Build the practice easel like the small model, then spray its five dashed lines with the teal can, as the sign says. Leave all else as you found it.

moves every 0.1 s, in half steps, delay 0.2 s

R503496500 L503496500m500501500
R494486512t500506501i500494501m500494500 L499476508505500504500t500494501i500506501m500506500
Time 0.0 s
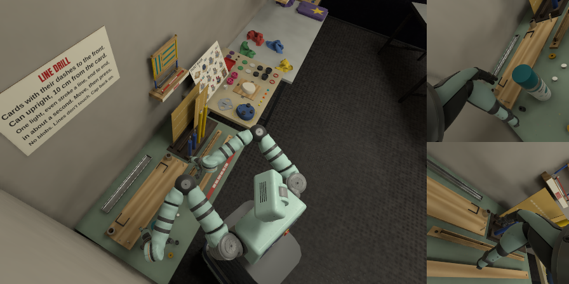C557 R503807403500600500436500577080t513490603i518589604m503590605e581742422 L453808307500600500564500423081t513510603i518411604m503410605e494741349

R480468534t500511501i500489501m500488500 L492446523511500509500t500489501i500511501m500512500
R470454551500498500500t500507502i500495501m500496500 L488422535515500514500t500493502i500505501m500504500
R464448560t500517502i500490501m500494500 L487410544518500515500t500483502i500510502m500506500
R460446565501498502500t500503500i500498500 L485406545519500516500t500497500i500502500
R457444564t500505500i500496500m500497500 L484406543520500518500t500493500i500506500m500504500
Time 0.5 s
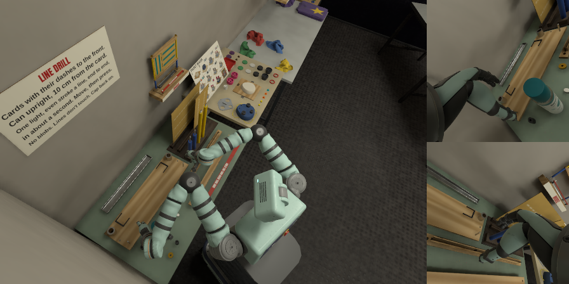C557 R498800411501600500435501576071t513498605i518581606m503582605e581741422 L450796313493599508564511424071t513502605i518419606m503419605e499735349

R461446559t501514499i500490500m500493500 L484412540519500516500t501485500i500511500m500506500e538472502
R467452550501498502500t500497499i500501499m500498500 L485420538518500515500t500503499i500499499m500501500
R480468534t500506500i500496500m500496500 L491444526514500510500t500496500i500502500m500504500
R493484515t500490499i500506499m500502500 L500476510t499511498i500493499m500498500
L501492502t500507499
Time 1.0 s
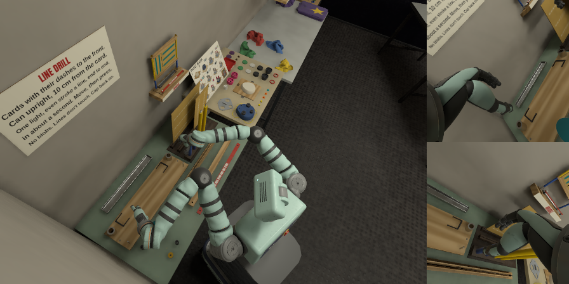C557 R487787427501600500434501575053t513509605i518573606m503576605e577740418 L445773325479595525561532428052t513490606i518428606m504424605e510726350

Rt500493499
hold
L503498498
hold
R506496498
R506494498
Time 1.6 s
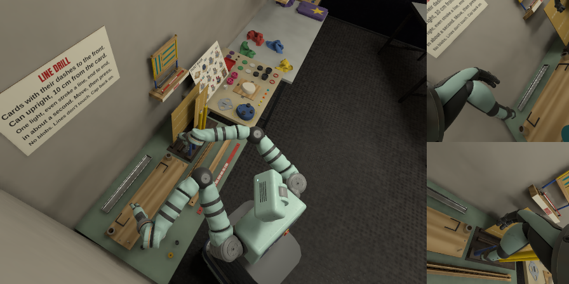C557 R486786428500600500434500575064t513501605i518577605m503578605e577741417 L444771326478594526561534428064t513499605i518422605m504422605e511725350

hold
hold
hold
Le494522512
Le481550521
Le476564524
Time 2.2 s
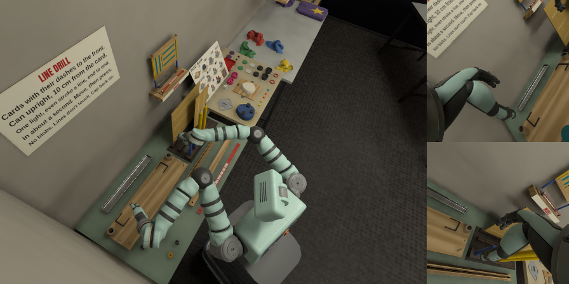C557 R486786428500600500434500575064t513501604i518577605m503578605e577740418 L444771326478594526561534428064t513499605i518422605m504422605e511725350

Le474570523
Le475566517
hold
hold
hold
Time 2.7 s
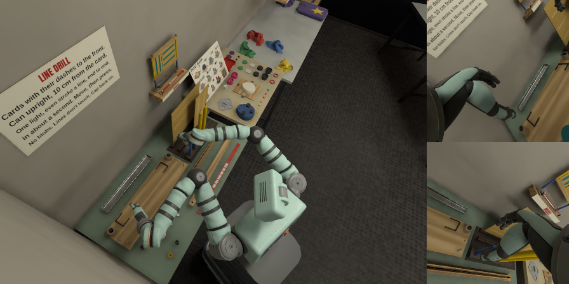C557 R486786428500600500434500575064t513501604i518577605m503578605e577740418 L444771326479594526561534428064t513499605i518422605m504422605e505740355

hold
hold
B501500502
B507498512
B518495529
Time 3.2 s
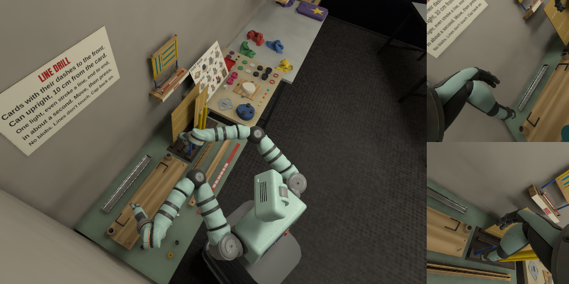C557 R486786428500600500434500575064t513501604i518577605m503578605e577740418 L445771326478594526561534428064t513499605i518422605m504422605e505740355

B528492545
B535491556
B538491562
B538491562
B535491557
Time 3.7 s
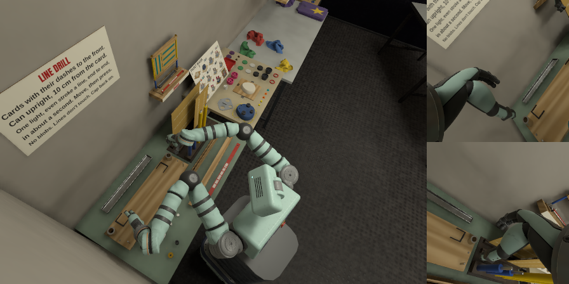C557 R468786424500600500425500566064t513501604i518577605m503578605e559741425 L440771317475594523569534436064t513499605i518422605m504422605e496741355

B528493546
B518495530
B507498512
hold
hold
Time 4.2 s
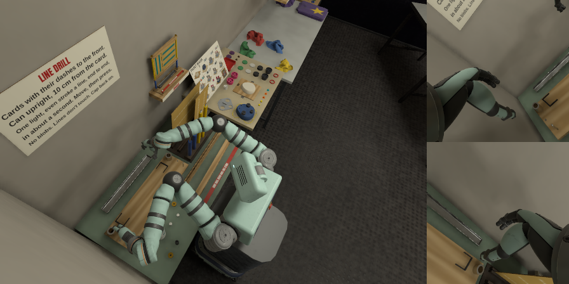C557 R441786414501600500414500551064t513501604i518577605m503578605e531740432 L433772304472594518580534451064t513499605i518422605m504422605e482740350

hold
hold
hold
hold
R504496499
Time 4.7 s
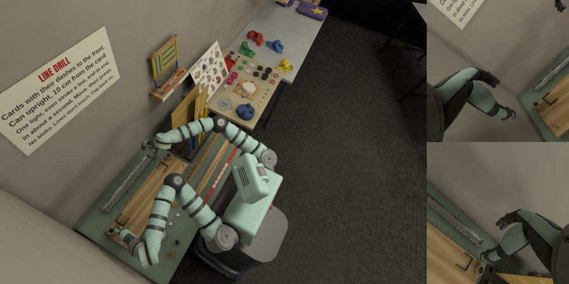C557 R442786413500600500414500551064t513501604i518577605m503578605e531740432 L434771303471594518580534451064t513499605i518422605m504422605e482740350

hold
hold
R503498500 L503498500
R501508502e496508498 L501506502e493522505
R501522502e496514501 L500520503e489536505
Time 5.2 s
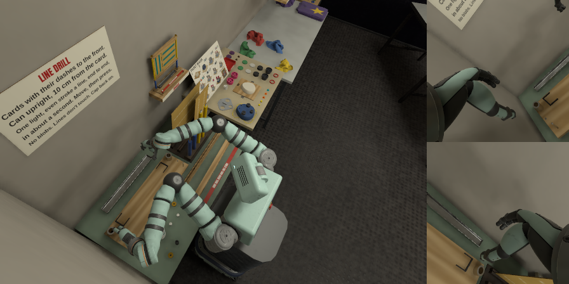C557 R441786413500600500414500551064t513501604i518577605m503578605e531740432 L434771303471594518580534451064t513499605i518422605m504422605e482740350

R501536502499500498500e492526503 L500534503499500498500e485546506
R500544503e490534507 L501544502e482550505
R501552502e490540510 L500550500e480552507
R503546500e491538511 L502544499e482544505
R504542499e491540511 L504542499e485542506
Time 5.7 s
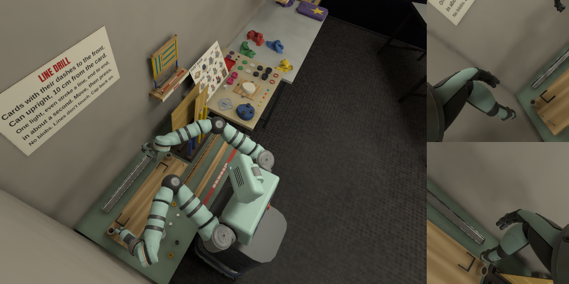C557 R441795414501600500414501551064t513501604i518577605m503578605e529745433 L433780304472594518580533451064t513499605i518422605m504422605e479749351

R504540499e489540512 L506540501500500500500e485540506
R503532500e490536510 L503532500e486534505
R503532500e491534509 L503532500e486532505
R504538499e489540512 L504536499e486536505
R503530500e491536511 L503530500e488532504
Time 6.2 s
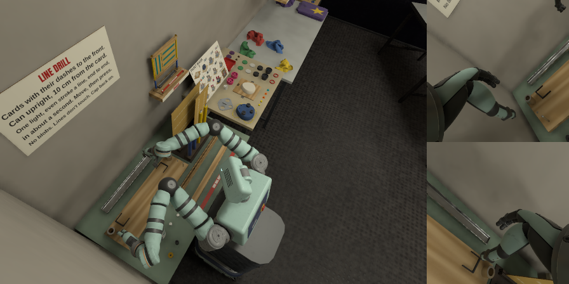C557 R440808414501600500414501551064t513501604i518577605m503578605e527755436 L433792304472594518581533451064t513499605i518422605m504422605e475758352

R504530499e491532509 L504532499e488532504
R507534500e491538511 L506534498e485534503
R504522499e492534510 L505524497e488526501
R506508498e495522506 L506512498501500502500e496518501
R508496497501500502500 L508500497e497510500
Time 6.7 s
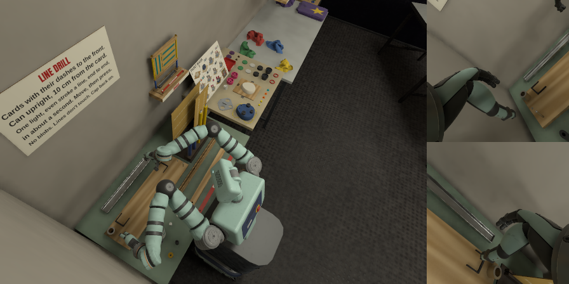C557 R441818414501600500414501551064t513501604i518577605m503578605e526764440 L433803304472594518581533451064t513499605i518422605m504422605e472766352

L508492497e497508502
hold
L503500500
hold
R500502503 L496498505500502503500
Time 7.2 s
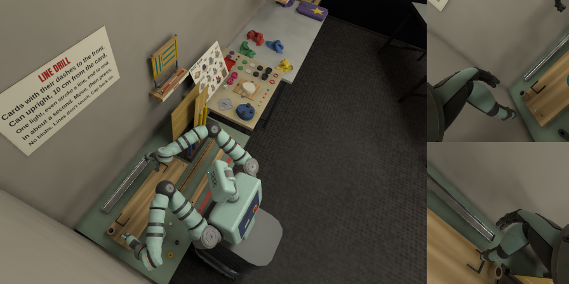C557 R441819413500600500414500551064t513501604i518577605m503578605e526765441 L434804303471594518580534451064t513499605i518422605m504422605e472766352

R495506506 L486488512504504512500e503502505
R491514509 L477476519508506521500e511492505
R488518514 L466470524510508528500e514486502
R484522516 L457470530509510530500e514486502
R481526515 L451474539510510532500e507502510
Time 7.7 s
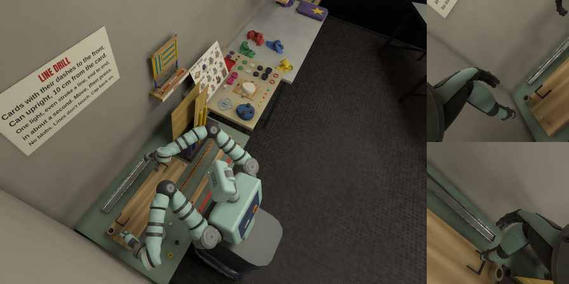C557 R440821414500600500414500551064t513501604i518577605m503578605e525767441 L430802306464591522576542450064t513499605i518422605m504422605e473765352

R480526517500498500500 L446480545510510532500e490534521
R478526518 L436492552508510529500e472580537
R478526518 L429506562506510525500
R480528517 L431524568503508518500
R483524517 L438536568500506510500
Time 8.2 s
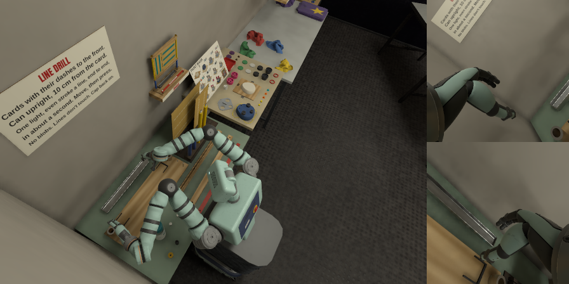C557 R434828419501600500413501550064t513501604i518577605m503578605e521773441 L414796317443576533556565448064t513499605i518422605m504422605e473769355

R483524517 L443546565497502502500
R481524515 L448554561495500496500e508588526
R481526515 L452562560493498490500e510588522
R480526517 L454570559491498487500e511584516
R481528518500498500500 L455574558489496484500e510574510
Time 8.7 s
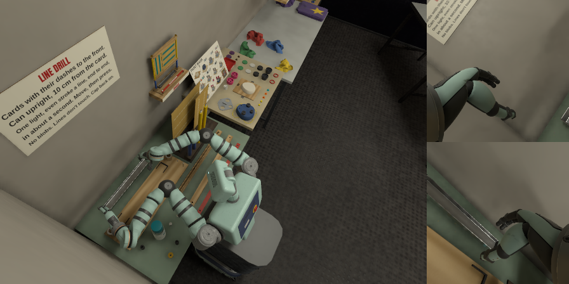C557 R428836423501600500413501550064t513501604i518577605m503578605e517780439 L396807335441573535549567444064t513499605i518422605m504422605e470796365

R480526517 L457574557489496481500e510554508
R481524515 L461574556488494479500
R483524517 L462572554487494478500
R484524516 L461574552486492476500e498498497
R485526513 L461574549484490474500e490478492
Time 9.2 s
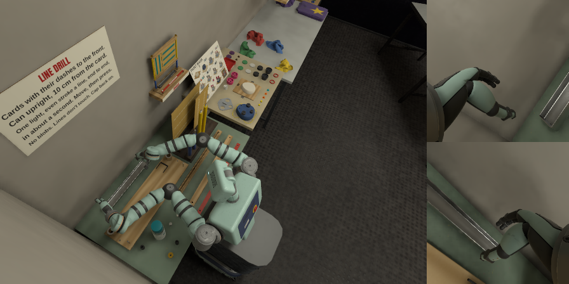C557 R421844428501600500413501549064t513501604i518577605m503578605e513788437 L383828351453585526561552440064t513499605i518422605m504422605e473812368

R488526511 L467566543486490473500e484484487
R491526509 L476554532488488472500
R495524506 L488536514487486470500
R498522504 L498520497487486470500
R503520500 L506514488488484472500
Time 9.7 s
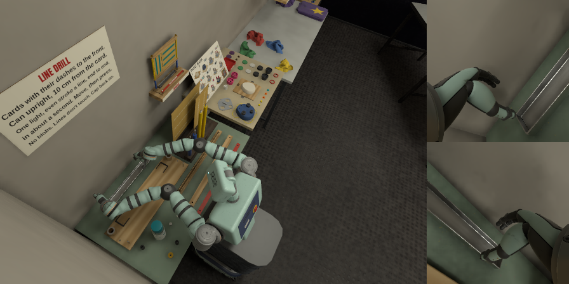C557 R416852432501600500413501549064t513501604i518577605m503578605e510797433 L374848363475596512576527441064t513499605i518422605m504422605e470810365

R504518499 L510520483490484475500
R504512502 L508532487493490483500
R506508501 L505536494496494491500
R506504498 L503522498
hold
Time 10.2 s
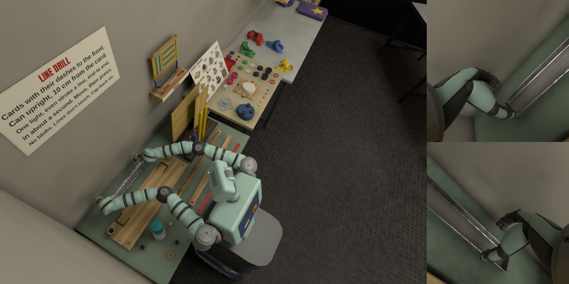C557 R415858433501600500413501549064t513501604i518577605m503578605e509801431 L375855361499600501587502450064t513499605i518422605m504422605e466810362

L504496499
hold
hold
hold
L504494499
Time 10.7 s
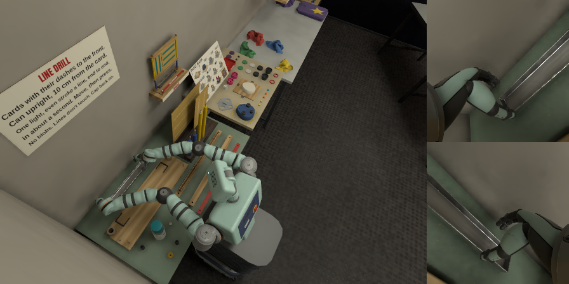C557 R415859432501600500413501549064t513501604i518577605m503578605e509801431 L375859361500600500587500451064t513499605i518422605m504422605e466812361

R507496500 L506492498
hold
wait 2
R504514499500498503500 L503514500
R503530500500496503500 L503532498
R503532500 L503536498
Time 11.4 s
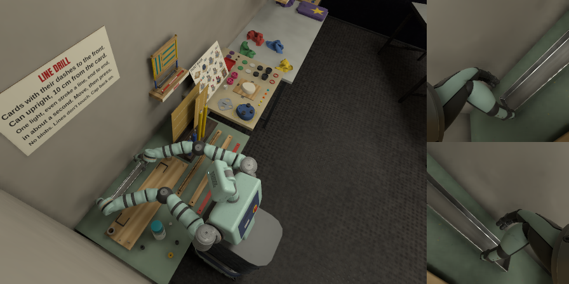C557 R416859432501600500413501549064t513501604i518577605m503578605e509801432 L376858360500600500587500451064t513499605i518422605m504422605e466812362

R504528499 L503530498
R506516498 L504516499
hold
hold
Rt500503500i500496500m500497500 Lt500498500i500502500m500503500
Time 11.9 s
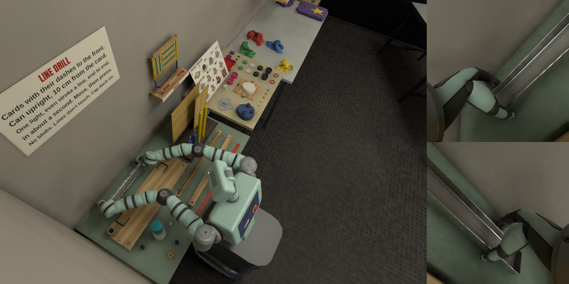C557 R415867432500600500412500548064t513501604i518577605m503578605e509806431 L376867360500600500587500451064t513499605i518422605m504422605e466816361

Rt500505500i500494500m500495500 Lt500496500i500505500m500505500
Rt500505500i500494500 L502496499500498500500
Rt500505500i500494500m500495500 Lt500496500i500505500m500505500
Rt500505500i500494500m500495500 Lt500496500i500505500m500505500
Rt500505500i500494500m500495500 Lt500496500i500505500m500505500
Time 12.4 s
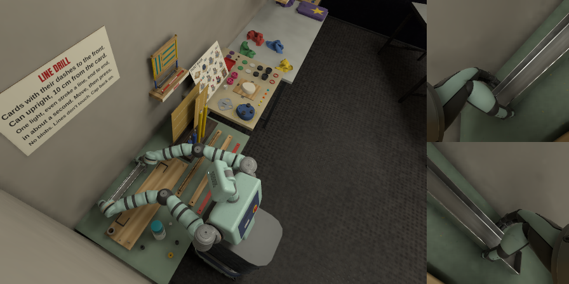C557 R415867432500600500412500548056t513505604i518572605m504574605e509806431 L376867360500600500588500452057t513496605i518426605m504426605e466816361

Rt500499500i500495500m500495500 Lt500496500i500505500m500505500
Ri500500501m500495500 Lt500496500i500505500m500505500
Rt500499500i500501500m500495500 Lt500501500i500505500m500505500
Rm500498500 Lt500496500i500502500m500501500
Rt500509500i500495499 Lt500488499i500506499m500502499
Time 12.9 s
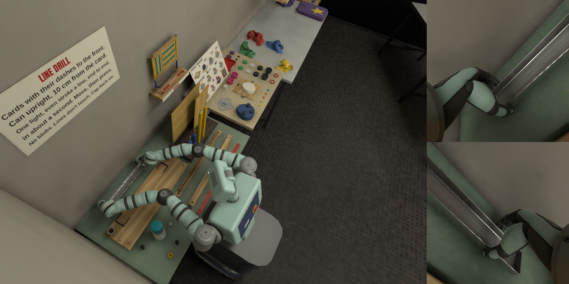C557 R415867432500600500412500548048t513506604i518567605m504567605e509806431 L376867360500600500588500452048t513493605i518432605m504432605e466816361

Rt501517499i500490499m500497499 Lt501479498i500509499m500504499
Rt501522497i500486498m500494498 Lt501479497i500511498m500505498
Rm500493498 Lt501479497i500513498m500508499
Rt501520497i499486498m500491498
Li499514498
Lm500508498
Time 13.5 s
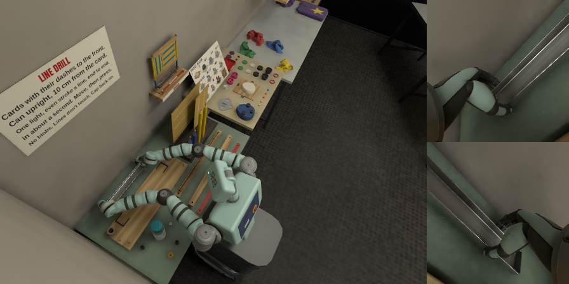C557 R415867432500600500412500548044t513508604i518565605m503566605e509806431 L376867360500600500588500452045t513491605i518434605m504433606e466816361

Ri500487498m500492498
Le497528492
Le499558484
Le498570477
Le495568469
L503496498e494566463
L503496498501500502500e492560457
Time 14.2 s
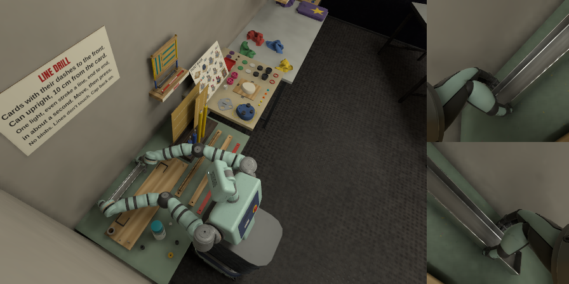C557 R415867432500600500412500548045t513508604i518565605m503566605e509806431 L376866360500600500588500452045t513491605i517434605m503433605e467826359

Le488554452
L502494499e487548446
Le483542441
Le482536439
R506492501 L503492498e481524442
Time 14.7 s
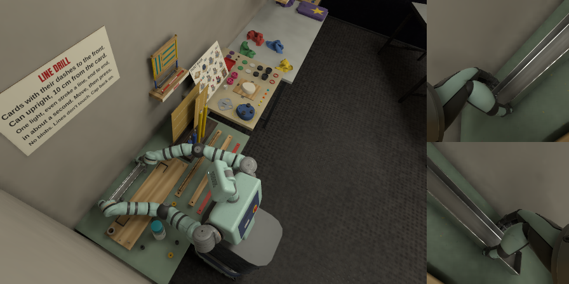C557 R415867432500600500412500548044t513508604i518565605m503566605e509806431 L376866360500600500588500452045t513491605i517434605m503433605e465842348

R506472501 L503474498e482504464
R508448497 L505450497e484484487
R522436490 L519434489e488486494
R541436481 L537434479e495500489
R564454465 L558452464e507528478
